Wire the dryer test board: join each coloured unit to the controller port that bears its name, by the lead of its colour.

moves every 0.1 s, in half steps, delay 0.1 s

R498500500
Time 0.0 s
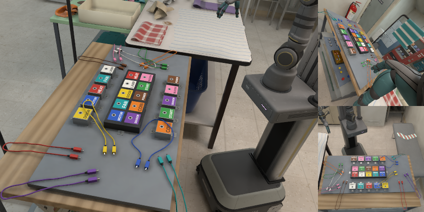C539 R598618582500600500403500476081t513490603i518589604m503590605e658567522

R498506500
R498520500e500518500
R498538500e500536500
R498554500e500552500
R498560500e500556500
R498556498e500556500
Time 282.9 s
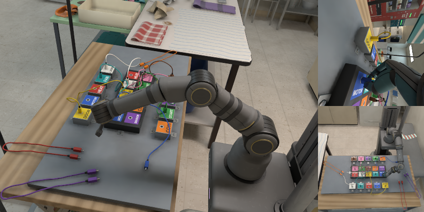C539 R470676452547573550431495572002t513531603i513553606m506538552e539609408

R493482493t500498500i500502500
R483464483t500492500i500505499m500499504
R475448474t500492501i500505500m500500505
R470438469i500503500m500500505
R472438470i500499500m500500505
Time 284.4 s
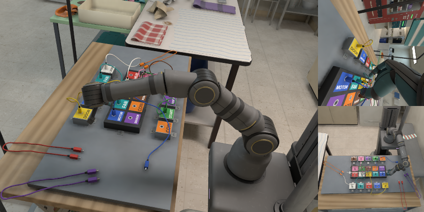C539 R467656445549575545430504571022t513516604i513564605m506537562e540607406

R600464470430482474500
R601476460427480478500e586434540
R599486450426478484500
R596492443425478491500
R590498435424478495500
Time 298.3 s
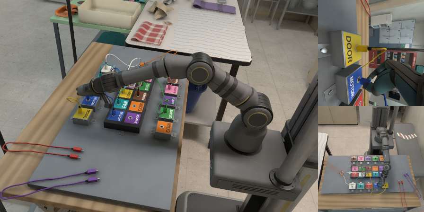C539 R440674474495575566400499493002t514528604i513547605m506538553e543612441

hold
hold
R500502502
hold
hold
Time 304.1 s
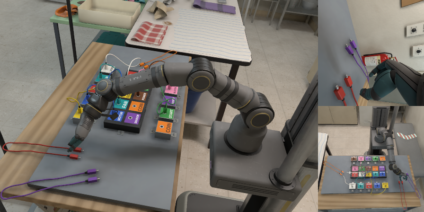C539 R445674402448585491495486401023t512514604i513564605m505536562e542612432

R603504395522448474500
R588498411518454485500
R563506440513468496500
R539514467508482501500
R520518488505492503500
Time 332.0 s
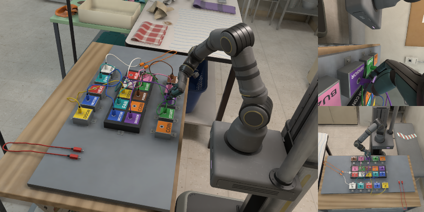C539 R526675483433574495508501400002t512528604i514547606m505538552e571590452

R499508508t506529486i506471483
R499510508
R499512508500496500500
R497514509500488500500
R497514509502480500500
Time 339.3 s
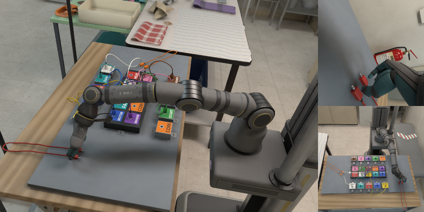C539 R441685404466594502486497401013t513522604i513558605m505536562e536630426

Ri500496500
R500500502t500504500i500496500
Rt500504500i500496500
Rt500504500i500496500
Rt499504500i500496500
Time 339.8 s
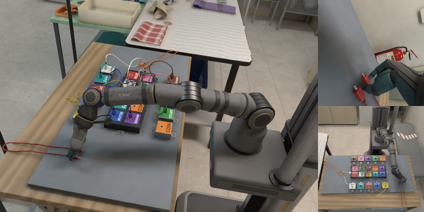C539 R441687404465594502486497401005t513527604i513553605m505536562e535631426

Rt500501500i500499500
Rt501508497i502492497m500500499
R504488499t502515494i503485494m500500497
R513470494500504500500t501512495i502488495
R527448483500510500500t501509497i501491497m500500497
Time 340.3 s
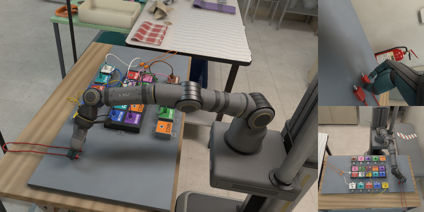C539 R441686404466594502486497401001t513529604i514550605m505536561e535631426

R550434471500520500500t500507498i500493498m500500497
R572434459502532500500t500505498i500495498
R592448447502542498500t501505499m500500497
R611466438502552498500t501504499i501496499
R628484429501560496500t501504499
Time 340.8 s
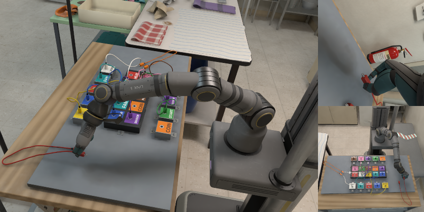C539 R451675398466594508471497404002t513529604i513550605m505537557e547609417

R632498428503562495500t501504499i501497499m500501499
R628510431503560495500i500497499m500501500
R602532446502550498500
R567558464502534500500t501503499m500500501
R533570482
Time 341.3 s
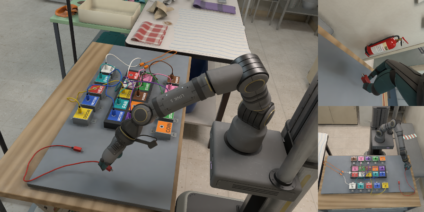C539 R476675384474594521436499423003t513528604i513551605m506537555e571593407

R513566494e474510504
R502546502490502490500m500500501
R497524507473500472500
R492508510456500455500
R490502512446500445500
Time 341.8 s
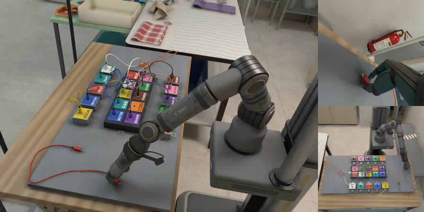C539 R480686382480596520430500429003t513528604i513551605m506537556e568594407

R490500512441500441500
R490502512441500441500
R492502512441500441500
R492504512441500441500
R492506512441500439500
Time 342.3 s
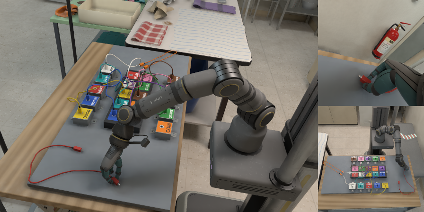C539 R479687382519597482430500429003t514528604i513551605m506537557e554602412

R492508510441500439500
R493508509443500443500
R495506509449500450500
R497506507459500461500
R499504504469500471500
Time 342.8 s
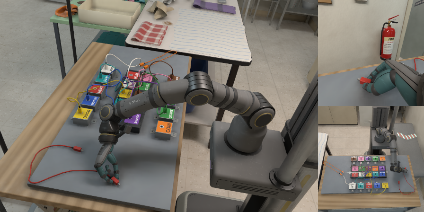C539 R479687383553568449430501429003t514528604i513551605m506537557e539620422

R500504502480500481500
R500500502488500490500
R500500502495500495500
hold
hold
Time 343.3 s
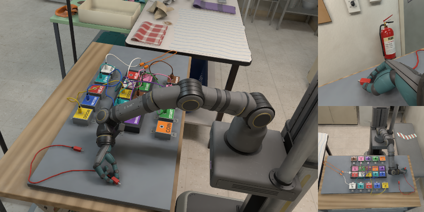C539 R479688383561551440430500429003t514528604i513551605m506537557e536629426

hold
R499470508500500502500
R499438518503498506500
R499396543513494514500
R500372567522490523500t499503499
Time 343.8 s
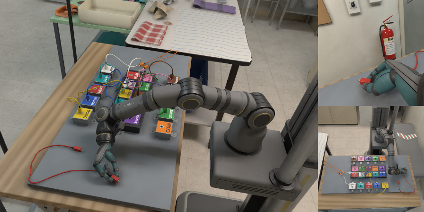C539 R479684384561552440430500428003t514528604i513551605m506537557e536627426

R498362592530486533500
R499366608536482542500
R499390608536480544500
R501414599534482543500
R500444579527484536500
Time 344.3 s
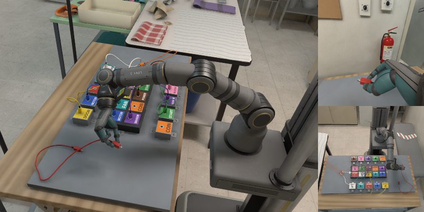C539 R478660401551575458437499422003t512528604i513551605m506537557e543611429

R500466561519488527500
R500484536511492516500
hold
hold
hold
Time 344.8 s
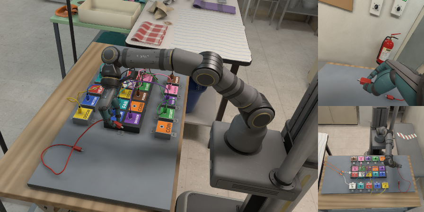C539 R477653413539588472444499417003t512528604i513551605m506537557e547606431

R500498502
hold
B500497500
B500487500
B501473500
B501458499
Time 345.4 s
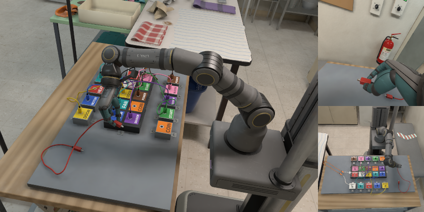C539 R477653415539588473444499417003t512528604i513551605m506537557e547606432

Rt501503500 B501447499
B501440499
B501437499
B501438499
B501443499
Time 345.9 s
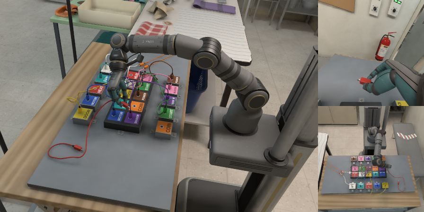C539 R481653443539588472444499417003t513528604i513551605m506537557e551606459

B501452499
R500500498 B500463499
B500477499
hold
hold
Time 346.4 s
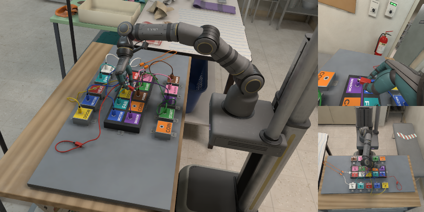C539 R484653466539588472443499418003t513528604i513551605m506537557e554606482

hold
hold
hold
hold
hold
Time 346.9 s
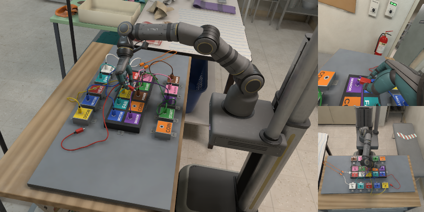C539 R484653466539588472443499418003t513528604i513551605m506537557e554606482

hold
hold
hold
R500496522506496511500t502510497i501492498
R502492546514492522500t503519493i503483494
R502490579523486539500t504525488i505476488m500500499
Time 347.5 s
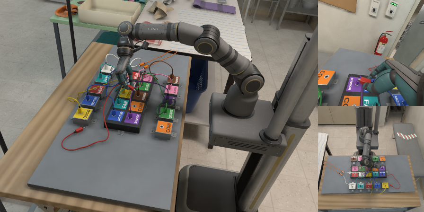C539 R484653467537589474444499417002t513529604i513550605m506537557e554606482

R501492601527482552500m500500498
R502494615531478560500t503524489i505475488
R501496622529476564500m500500498
R501496622528476566500m500500498
R499498622526476569500
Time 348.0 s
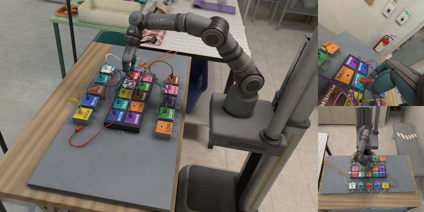C539 R483652488503600494457496410001t514530604i513549605m506537554e560598484

R499498620524476569500
R499498620522476569500
R497500620518476570500
R496506618514476571500
R494526615512476567500
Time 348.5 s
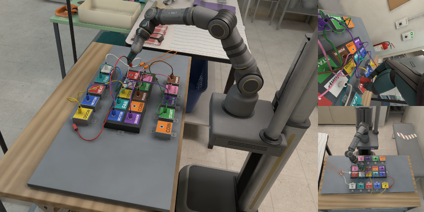C539 R481652512456590505475493403001t514530604i513549605m506537553e567593491

R491550601509478561500
R490576571506486544500
R492588538
R496582513
R500566502
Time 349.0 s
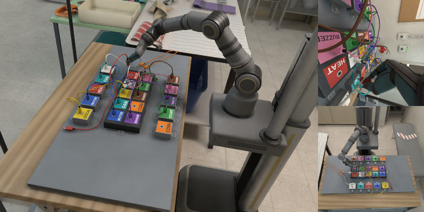C539 R478663528429571502489491401001t514530604i513549605m506537553e563599502

R509542503
R517526505
R523514506
R523506506
R519504505
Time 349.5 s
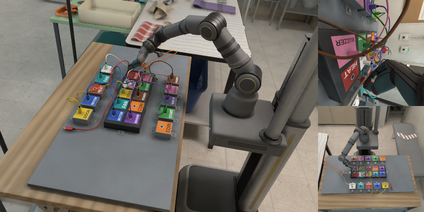C539 R481671529429570502489491401001t514530604i513549605m506537553e561601503

hold
R504500501
hold
hold
hold
hold
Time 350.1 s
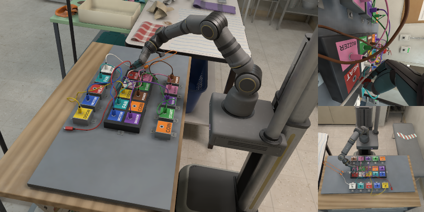C539 R483671529429570502489492401001t514530604i513549605m506537553e562601504

hold
R498500500
hold
hold
R500500500
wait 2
R504506499502500514500
R506512499503500526500
R504514499503500526500
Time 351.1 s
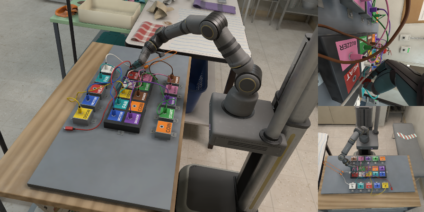C539 R482671529428570502489492401001t514530604i513549605m506537553e562601504

R502514500
R500512500
R500510500
R500510500
R500510500
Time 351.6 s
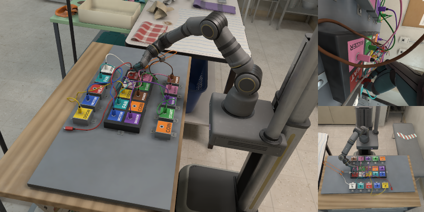C539 R483674529421561503490491401001t514530604i513549605m506537553e563601505

hold
hold
hold
hold
R501508504t504527487i506473486m500501499
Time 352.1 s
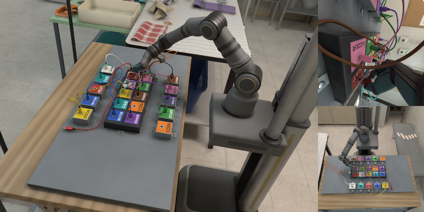C539 R483675529421561503490492401001t513530604i513550605m506537553e562601505

R503514506500498500500t504529485i506471484
R503518508500496500500
R503518508500492498500
R501518508500484498500
R500516510502476498500
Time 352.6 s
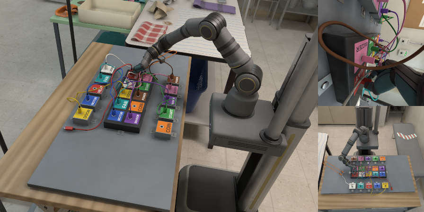C539 R483676529420560501492491401000t512531603i513550605m506538552e561603506

R500516510502468498500
R498516513502464498500
R498516513500460498500
R498516511500462498500
R499510506502472500500
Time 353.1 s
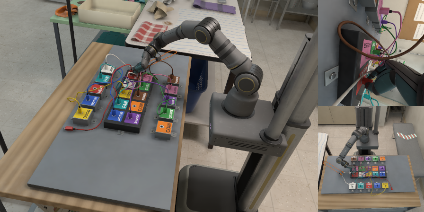C539 R483677530422561485513491401000t510532603i513550605m506538552e558610511

R498502502502484500500
R500500500
hold
R500502500
hold
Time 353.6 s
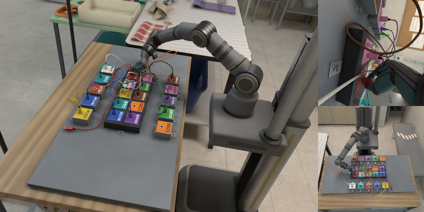C539 R483677530424561476524492403000t511532603i513550605m506538552e556614513

hold
R500500500t505525488i506472486m500499501
Rt504512495i503485493m500500502
Rt502495500i500501499m500497506
R500498502t502490501i500507500m499499508
R507492503t502489501i499508500
R515484505i500508500m500501504
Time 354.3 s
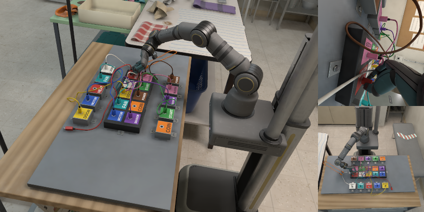C539 R483677529425561476524492403005t512527603i513553605m506536558e556614513

R530468509t500497500i500505500
R541452515
R549444516
R547444516i500499500
R534460510i500498500
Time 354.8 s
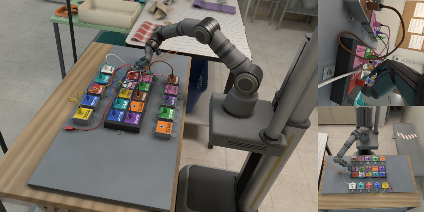C539 R488670532424561476524492403016t513520604i513561605m506537562e560609512

R519478507i500497500
hold
hold
hold
R496474501t500496500i500504500
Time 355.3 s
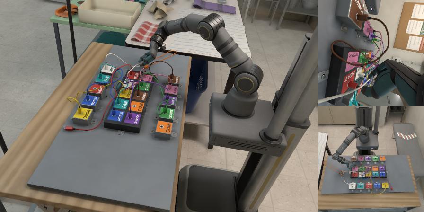C539 R493665533425561476525492403015t513520604i513558605m506537562e562605512

R488452500500504498500t500494500i500506500
R457436495499520492500
R421440489497540484500
R396452486493554481500
R387466481489562482500
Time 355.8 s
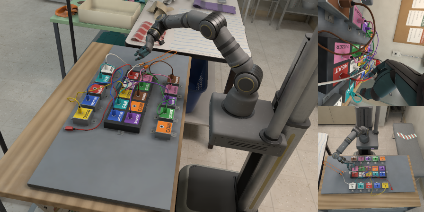C539 R485656532425565485512490401023t513515604i513564605m506537562e563603509

R400478483485558484500
R414486485486550488500
R437492487486540492500
R456496490489530496500
R475498494
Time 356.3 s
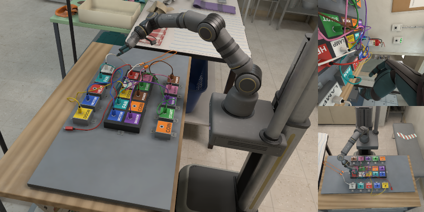C539 R468653530430572504476482405023t513514604i513564605m506537562e561602503

hold
hold
R498500500
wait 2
B500504500
B500513500
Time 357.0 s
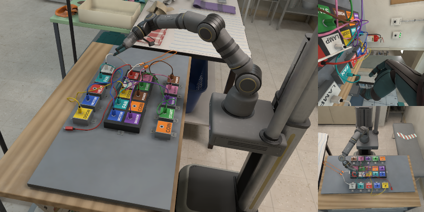C539 R465653529431572506471480406023t513514604i513564605m506537562e560602502

B500528500
B500542501
B500553501
B499559501
B499563501
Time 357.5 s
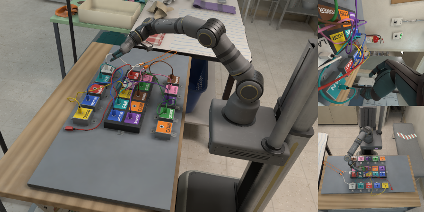C539 R463653513431572506471480406023t513514604i513564605m506537562e558602487

B499562501
B500557500
B500547500
B500535501
B500521501
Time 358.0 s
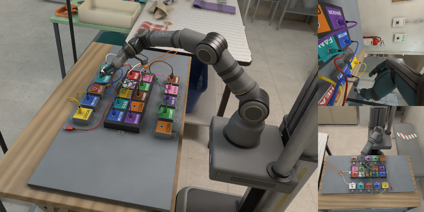C539 R458653483431572506471481406023t513514604i513564605m506537562e553602457

hold
hold
hold
hold
hold
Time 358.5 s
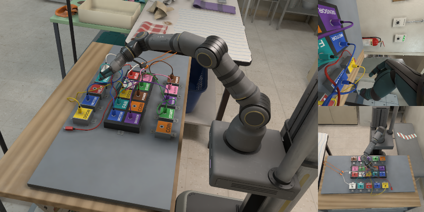C539 R457653478431572506471480406023t513514604i513564605m506537562e552602452

hold
hold
R481498495493512497500
R461496488487526496500
R436496481477544494500
R421494475468558491500
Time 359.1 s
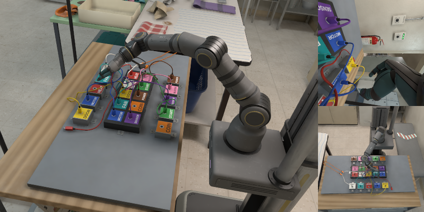C539 R455653477432573507467478408023t513514604i513564605m506537562e552603451

R416492470462564492500
R415490468456568493500
R423490465455568496500
R429490464451568498500
R437490464449566501500
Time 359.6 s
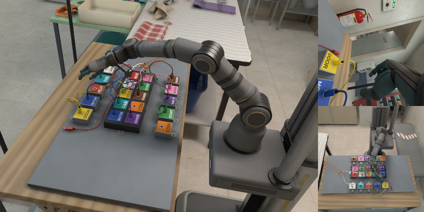C539 R439652472441580515432461438023t513514604i513564605m506537562e549604445

R445490465448564503500
R451490464448562505500
R457488463446562507500
R465490461447562509500
R471490462447560509500
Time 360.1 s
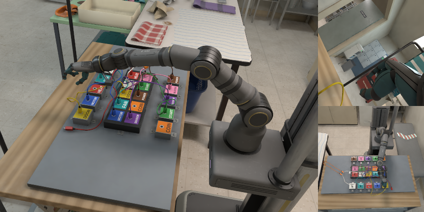C539 R428650464446584510416447490023t513514604i513564605m506537562e547606438

R479494461447560511500
R483494462445560512500
R491496461446560514500
R497500460446560514500
R505508459448558515500
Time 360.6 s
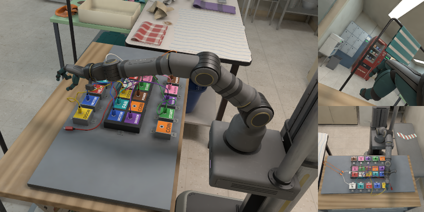C539 R424649456443582502427448545023t513514604i513564605m506537562e545607430

R509516458448560515500
R516524454448560517500
R522532453450562517500
R531544454452562518500
R538554453454564518500
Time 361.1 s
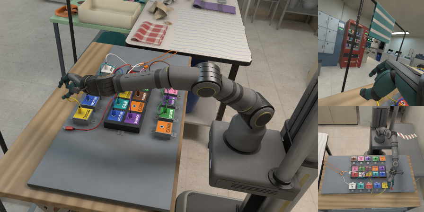C539 R425652447434575498460467585023t513514604i513564605m506537562e545610419

R546570451457566520500
R553582452461566521500
R552592460471556519500
R545592470478544516500
R532582484487528508500
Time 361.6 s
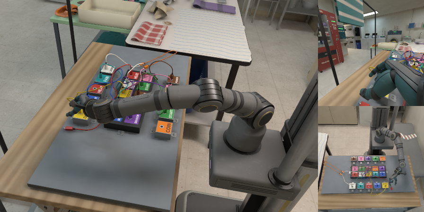C539 R434666438425566509505492600023t513514604i513564605m506537562e545617409

R519566493
R508542501
hold
hold
hold
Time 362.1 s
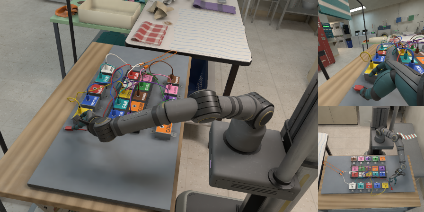C539 R438678436424564515517498598023t513514604i513564605m506537562e544623405

hold
hold
hold
R501498504
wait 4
R500498502510494500500t500505500i500496500
R501498504518488501500
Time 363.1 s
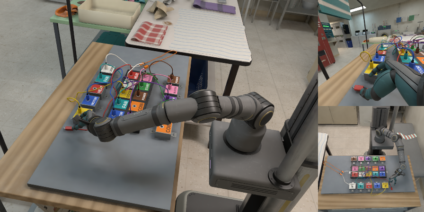C539 R438678436424564515517498598023t513514604i513564605m506537562e544623405

R501498504526482499500i500496500
R497502507528482499500t500501500i500499500
R483518505522486500500t500507499i500493499
R468534506512492500500t500500501i500499500
R464544504t500505499i500494499
